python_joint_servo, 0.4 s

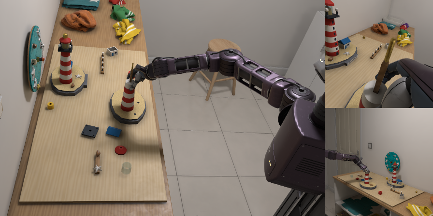R joints 81 48 -95 71 42 -59 118, 661 -361 175, 43 17 -89, 38 -93 1, 57, tips 13 4 105, 20 74 106, 5 74 106, -9 34 53, -18 33 48. Torso joints 718. Base. Camera 409 763 1032, 7 -76 -64, -96 -22 17
arm.servo_j([1.408, 0.846, -1.663, 1.235, 0.739, -1.028, 2.061])
arm.gripper.move(0.057)
arm.move_thumb(0.013, 0.004, 0.105)
arm.move_index(0.020, 0.074, 0.106)
arm.move_middle(0.005, 0.074, 0.106)
arm.move_ring(-0.009, 0.034, 0.053)
arm.move_little(-0.018, 0.033, 0.048)
torso.move(0.718)
base.move(0.000, 0.000, 0.000)

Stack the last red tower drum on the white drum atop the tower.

arm.servo_j([1.422, 0.891, -1.658, 1.302, 0.737, -1.054, 2.064])
arm.gripper.move(0.056)
arm.move_thumb(0.013, 0.005, 0.105)
arm.move_ring(-0.009, 0.034, 0.056)
arm.move_little(-0.017, 0.033, 0.049)
